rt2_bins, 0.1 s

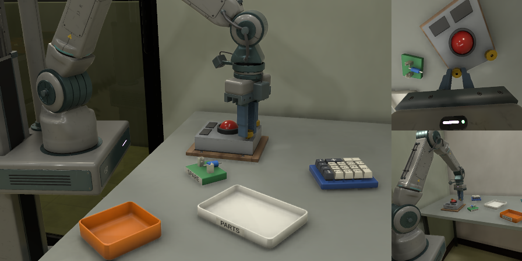R 535 -151 64, 0 0 -100, 60 80 0, 23. Camera 512 -1092 396, -9 94 -33, 100 9 -3

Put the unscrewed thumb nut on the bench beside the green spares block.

0 128 128 129 128 128 140 222
